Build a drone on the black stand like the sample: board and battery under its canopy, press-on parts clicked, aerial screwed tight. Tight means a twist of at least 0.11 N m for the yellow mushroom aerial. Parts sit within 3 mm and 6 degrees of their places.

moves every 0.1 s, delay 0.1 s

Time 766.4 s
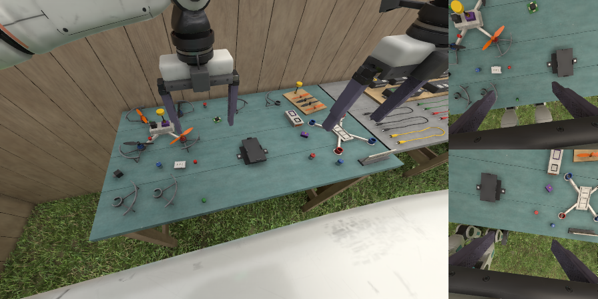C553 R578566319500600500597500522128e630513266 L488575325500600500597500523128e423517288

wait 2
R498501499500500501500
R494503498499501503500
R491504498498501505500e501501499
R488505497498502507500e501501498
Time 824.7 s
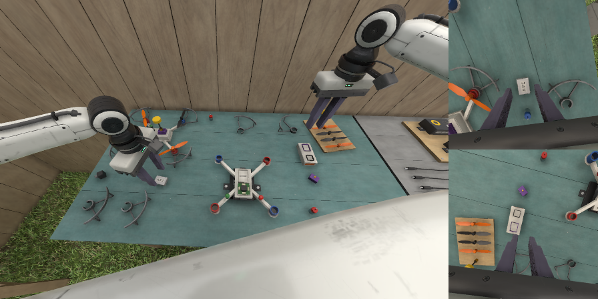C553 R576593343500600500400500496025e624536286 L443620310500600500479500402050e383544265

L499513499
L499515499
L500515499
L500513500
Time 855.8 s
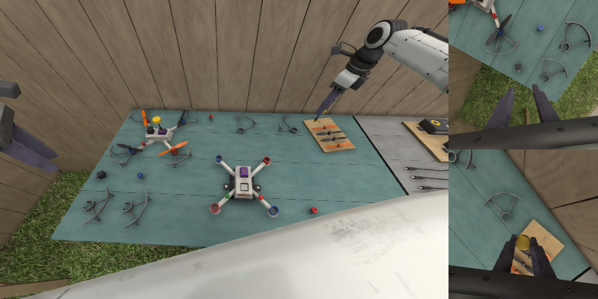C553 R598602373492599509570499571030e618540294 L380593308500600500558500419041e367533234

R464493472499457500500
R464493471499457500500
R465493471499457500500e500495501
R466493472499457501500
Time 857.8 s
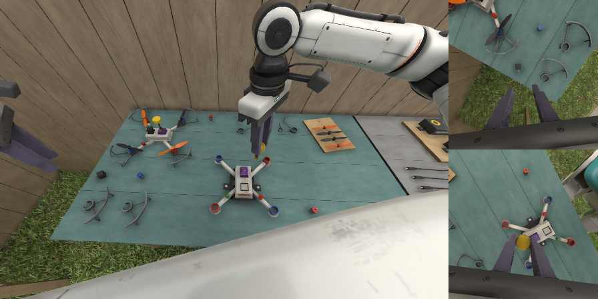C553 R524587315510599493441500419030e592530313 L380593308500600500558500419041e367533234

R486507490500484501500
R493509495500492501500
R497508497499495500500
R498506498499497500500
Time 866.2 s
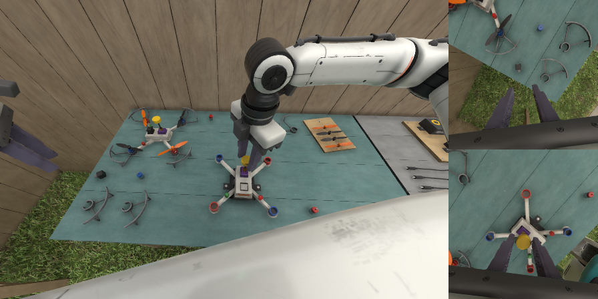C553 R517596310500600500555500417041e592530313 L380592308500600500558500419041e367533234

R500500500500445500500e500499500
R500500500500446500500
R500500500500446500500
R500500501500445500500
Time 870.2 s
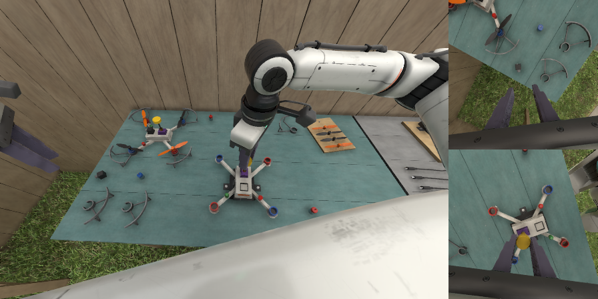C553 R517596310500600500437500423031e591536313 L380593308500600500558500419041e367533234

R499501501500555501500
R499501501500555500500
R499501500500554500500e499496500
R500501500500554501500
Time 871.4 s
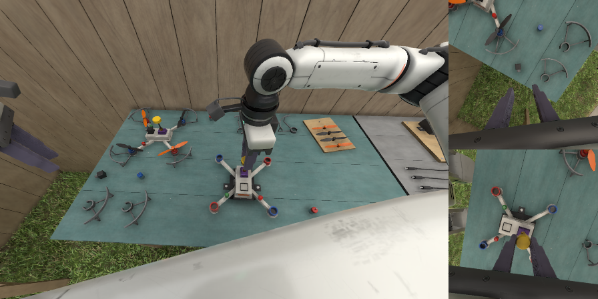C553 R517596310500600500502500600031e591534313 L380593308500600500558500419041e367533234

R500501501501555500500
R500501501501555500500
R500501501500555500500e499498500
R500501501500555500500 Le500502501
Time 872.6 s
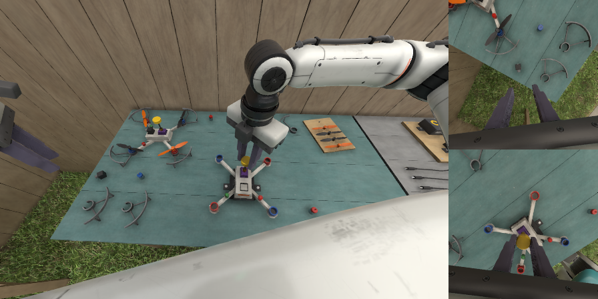C553 R517597310500600500559500419031e592531313 L380593308500600500558500419041e367534234

R500501500500511500511
hold
hold
hold
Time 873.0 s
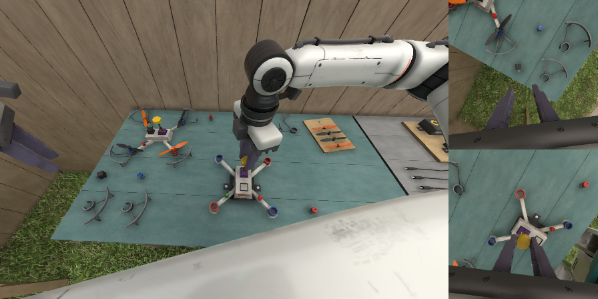C553 R517597310500600500534500406031e592531313 L380593308500600500558500419041e367534234

R500499500500496500500
R500499500500477500500
R500500500500456500500
R500500500500447500500
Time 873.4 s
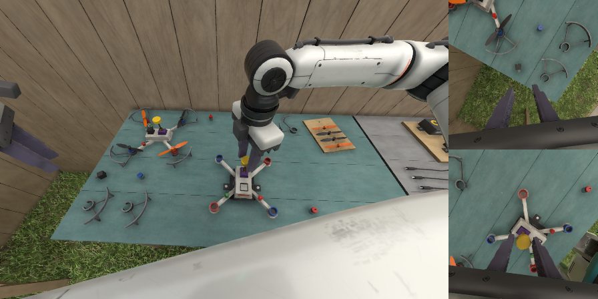C553 R517597310500600500547500412042e592531313 L380593308500600500558500419041e367534234

R500500500500446500500e500501500
R500500500500446500500
R500499500500445500500
R500500500500445500500e500500500
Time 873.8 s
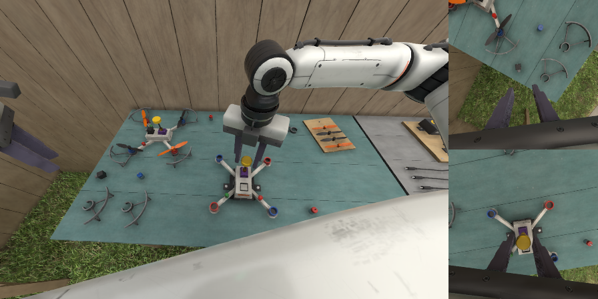C553 R517597310500600500596500474042e592532313 L380593308500600500558500419041e367534234

R500500501500446499500
R500500500500446499500
R500500500500445500500
R500500500500445500500
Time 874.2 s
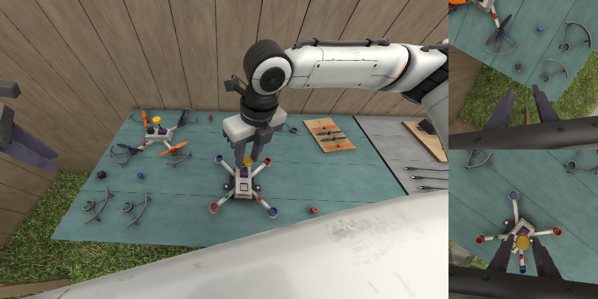C553 R517597310501600500585499553042e591533313 L380593308500600500558500419041e367534234

R500500500500445500500e499500500
R500500500500445500500
R500500500500446500500
R500500500500446500500
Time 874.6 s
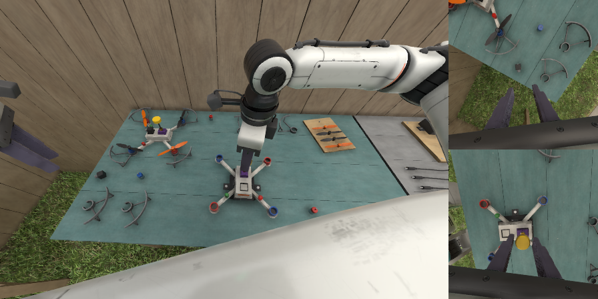C553 R517596310500600500517500598042e591534313 L380593308500600500558500419041e367534234

R500500500500445500500e499500500
R500500500500445500500
R500500500500446500500
R500500500500446500500
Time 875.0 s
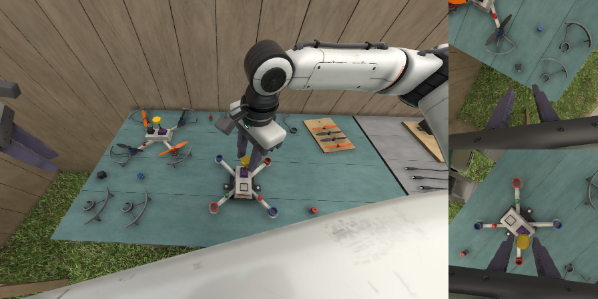C553 R517597310500600500439500580042e591535313 L380593308500600500558500419041e367534234

R500500500500445500500e500500500
R500500500501445500500
R500500501501446501500
R500500500500446500500
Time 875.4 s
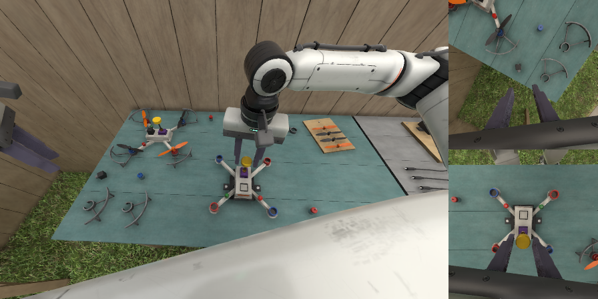C553 R517597310500600501400500509042e591536313 L380593308500600500558500419041e367534234

R500499500500445500500
R500500500500445500500e500499500
R500500500500446500500
R500500500500446500500
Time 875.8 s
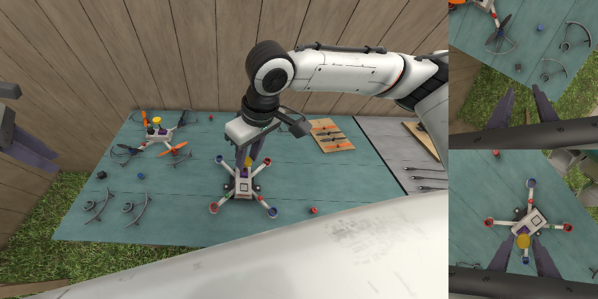C553 R517597310499600500426500433042e592536313 L380593308500600500558500419041e367534234

R500500500500449500486
R500500500500468500500
R500500500500489500500
hold
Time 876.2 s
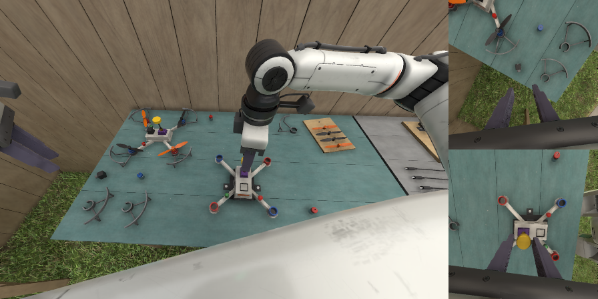C553 R517596310499600500485500401042e592537313 L380593308500600500558500419041e367534234

hold
hold
R500500500500500500495
R500501500
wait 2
R500501500499523500500e500497500
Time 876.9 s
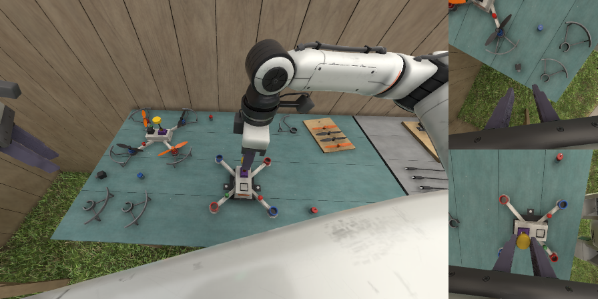C553 R517597310499600500486500401031e592537313 L380593308500600500558500419041e367534234

R500501500499546500500
R500501500500554500500
R500501500500554500500
R500501500500555500500e501499501
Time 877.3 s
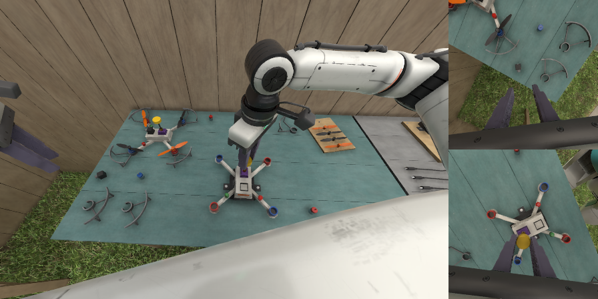C553 R517596310500600500429500429031e592536313 L380593308500600500558500419041e367534234

R500501500500555501500
R499501500500555501500
R499501500500555501500e501497499
R499501501500554501500
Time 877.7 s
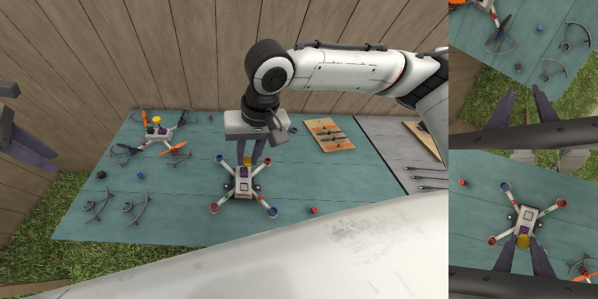C553 R517596310500600500400500505031e591536313 L380593308500600500558500419041e367534234

R499501501500554501500
R499501501500555501500
R499501501501555501500
R499501501501555501500e502496499
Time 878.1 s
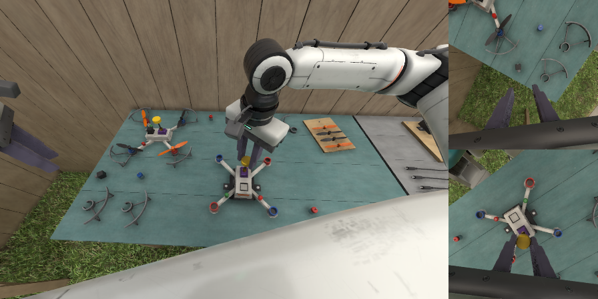C553 R517596310501600500436501577031e591535313 L380593308500600500558500419041e367534234

R500501501501555501500
R500501501501555500500
R500501501501554500500
R500501501501554500500
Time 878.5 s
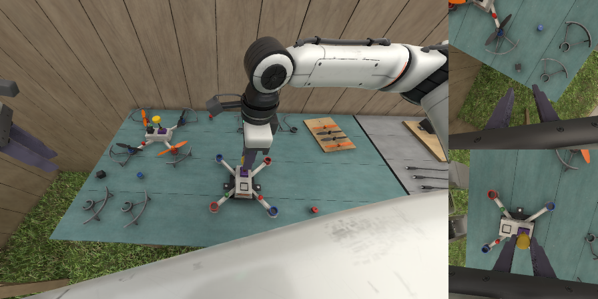C553 R517596310501600500513500599031e591533313 L380592308500600500558500419041e367534234

R500501501501555500500e499497500
R500501501501555500500
R500501501501555500500
R500501501500555500500
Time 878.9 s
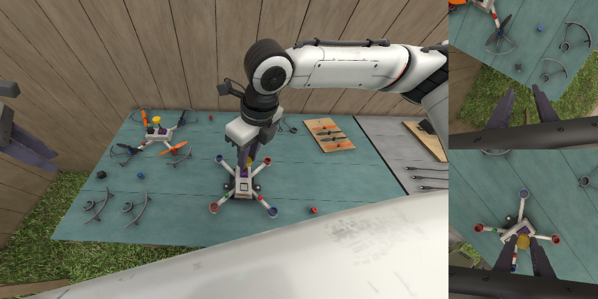C553 R517596310500600500582500558031e591533313 L380593308500600500558500419041e367534234

R500501501500555500500e499497500
R500501501500555499500
R500501501500554499500
R500501500501554500500e502496499
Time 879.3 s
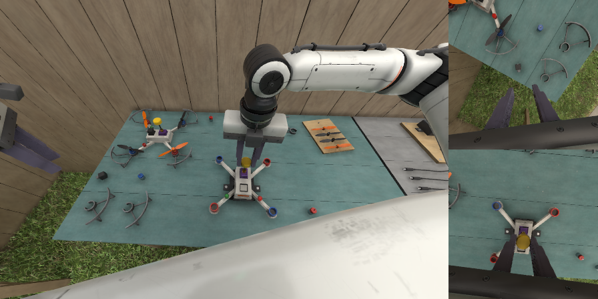C553 R516598310500600499598500478031e591534313 L380594308500600500558500419041e367534234

R501501500501555500500
R500501501500555500500
R500501501500551500500
R500501500500532500500
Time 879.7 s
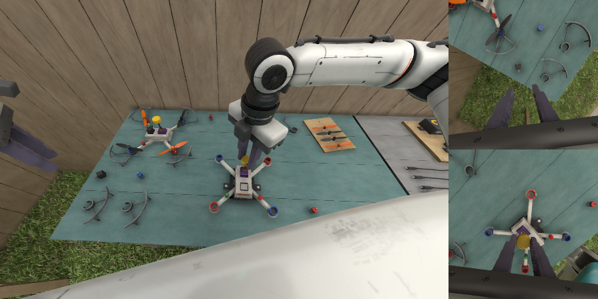C553 R517596310500600499551500414031e592531313 L380592308500600500558500419041e367534234

R500501500500511500511
hold
hold
hold
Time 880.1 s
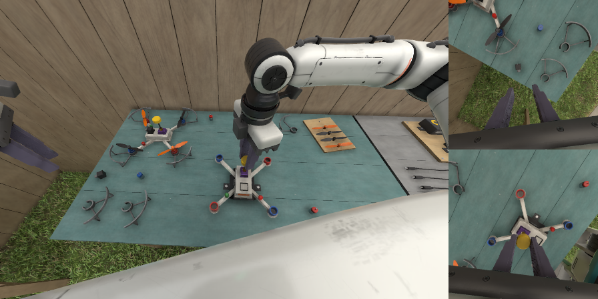C553 R517596310500600500534500406031e592531313 L380592308500600500558500419041e367534234

hold
hold
R500499500500496500500
R500499500500476500500
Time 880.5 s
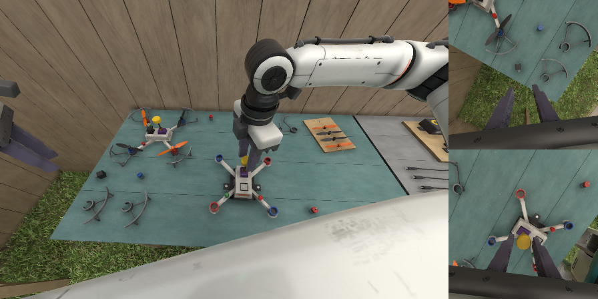C553 R517596310500600500535500406042e592531313 L380592308500600500558500419041e367534234

R500500500500455500500e500498500
R500500500500445500500
R500499500500443500500
R500500500500444500500
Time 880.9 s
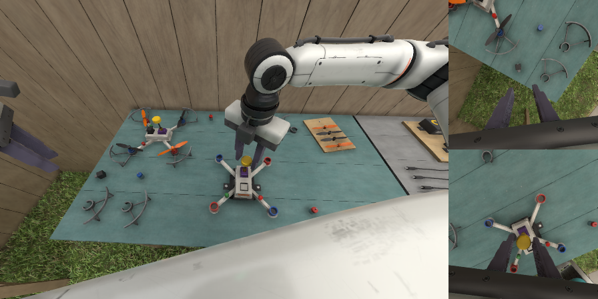C553 R517596310500600499585500448042e592531313 L380592308500600500558500419041e367534234

R500500500500444500500
R500500500500443500500
R500500500500443500500e500498500
R500500500500443500500
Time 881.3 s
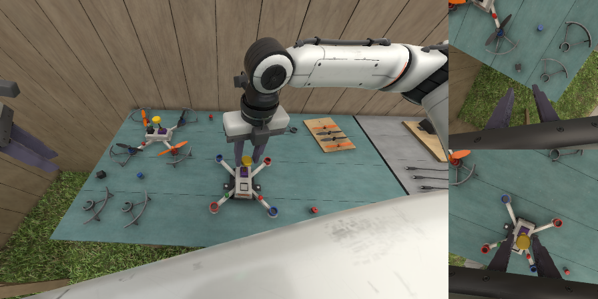C553 R517596310500600499595500530042e591533313 L380592308500600500558500419041e367534234

R500499500501447500486
R500499500501468500500
R501500500500489499500
hold
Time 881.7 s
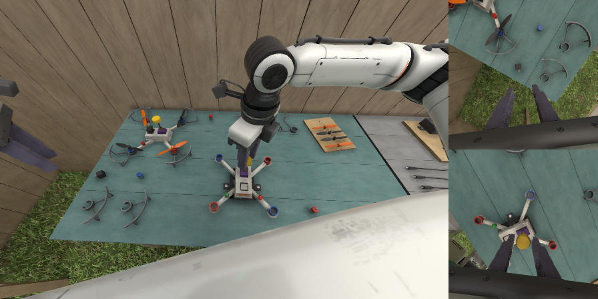C553 R517595310500600500561500579031e591532313 L380592308500600500558500419041e367534234

R500501500500500500500
hold
R500502500500500500495
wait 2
R500502500500523500500
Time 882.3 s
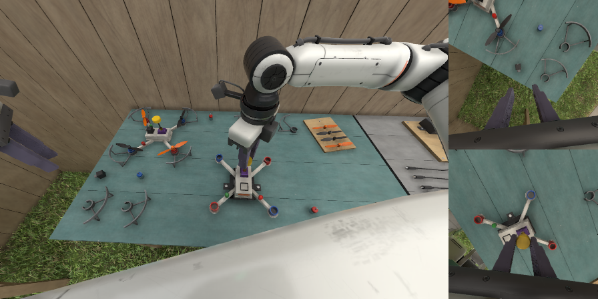C553 R517595310501600500560499580031e591533313 L380592308500600500558500419041e367534234

R500502500500547500500
R500502500500555500500
R500502500500555501500e502497499
R500502500500555501500
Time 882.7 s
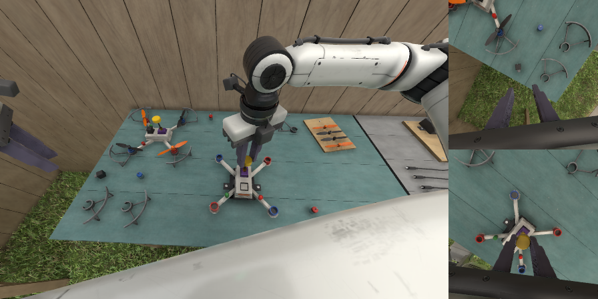C553 R517595310501600500593499537031e591533313 L380592308500600500558500419041e367534234

R500502500500556501500
R499502500500556500500
R499502500500556500500e500497500
R499502500500556501500
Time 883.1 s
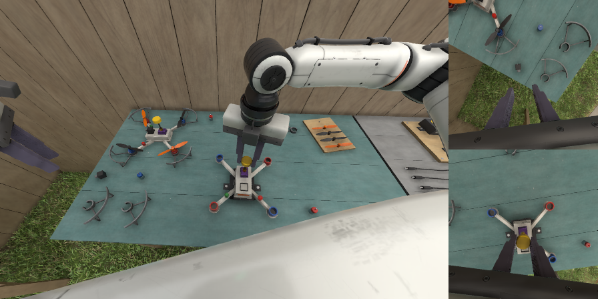C553 R517596310501600500590499457031e591532313 L380593308500600500558500419041e367534234

R500502500500553501500
R500501501500534501500
R500501501500514500500
hold
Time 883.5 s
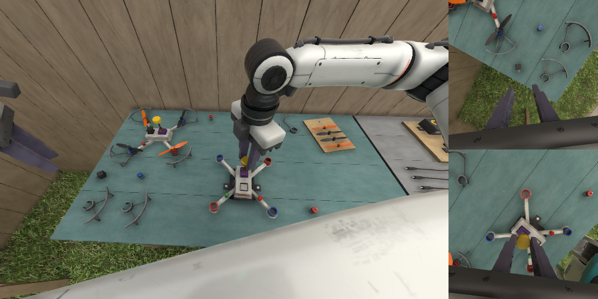C553 R517596310500600499544499410031e592531313 L380593308500600500558500419041e367534234

hold
hold
R499500501500498500500
R499499501500495500500
